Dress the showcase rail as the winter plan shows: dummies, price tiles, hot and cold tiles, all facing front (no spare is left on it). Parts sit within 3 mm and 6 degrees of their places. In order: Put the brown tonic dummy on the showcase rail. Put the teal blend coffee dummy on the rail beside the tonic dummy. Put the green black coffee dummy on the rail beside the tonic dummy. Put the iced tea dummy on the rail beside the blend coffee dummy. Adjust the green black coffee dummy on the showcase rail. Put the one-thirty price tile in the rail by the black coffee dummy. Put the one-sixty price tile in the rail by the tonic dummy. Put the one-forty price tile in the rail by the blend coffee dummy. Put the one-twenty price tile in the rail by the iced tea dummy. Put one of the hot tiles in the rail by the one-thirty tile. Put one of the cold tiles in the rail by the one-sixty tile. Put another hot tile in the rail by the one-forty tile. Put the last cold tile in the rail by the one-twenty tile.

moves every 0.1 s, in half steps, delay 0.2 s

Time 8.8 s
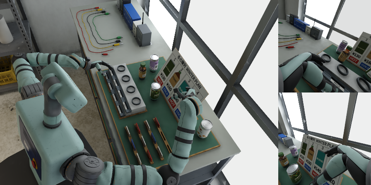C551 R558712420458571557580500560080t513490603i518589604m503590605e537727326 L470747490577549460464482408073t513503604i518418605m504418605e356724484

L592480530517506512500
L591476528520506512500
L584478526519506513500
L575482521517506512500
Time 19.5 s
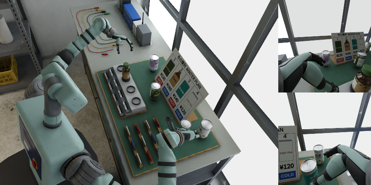C551 R565735383512571569599500483078t513493604i518582606m503586606e527733288 L490730515526570434407500463069t513502605i518420605m504420605e404726492

hold
R497496500
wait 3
R500516518t500506500i500501499m500496500
R502536540502502499500i500501499
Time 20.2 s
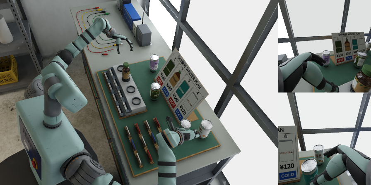C551 R565735383512571569599500483078t513493604i518582606m503586606e527733289 L490730515527571434407500463069t513502605i518420605m504420605e404727492

R504544546t500505500i500501499m500496500
R504540543t500504500i500503499m500496500
R503532532t500505500i500503498m500496499
R502522522t500505500i500505498m500496499
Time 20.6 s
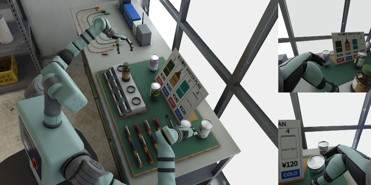C551 R566743392513571569598500483068t513499605i517579607m503582606e528739295 L490730515526571434407500463069t513502605i518420605m504420605e404727492

R500510510t500505500i500508498m500495500
Rt500505500m500495500
Rt500505500m500495500
Rt500504500m500495500
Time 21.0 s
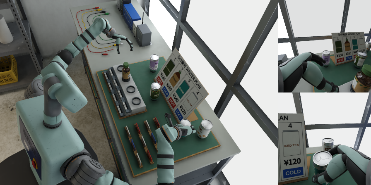C551 R567747396513571569598499483061t513506605i517585606m504575605e528744300 L490730515527571434407500463069t513502605i518420605m504420605e404727492

Rt500504500m500495500
Rt500504500m500495500
Rt500503500i500498501m500499500
Rt500509500i500494502m500498500
Rt501515498i500491502m500496499
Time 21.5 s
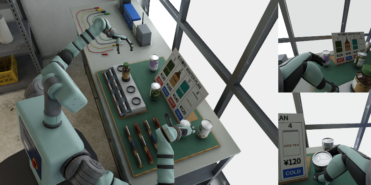C551 R567747396513571570598499483057t513509605i517587605m504571605e528744300 L490730515527570434407500463069t513502605i518420605m504420605e404727492

Ri500492502m500495499
Rt500512498i500494501m500491499
Ri500495500m500489498
Rt499512498
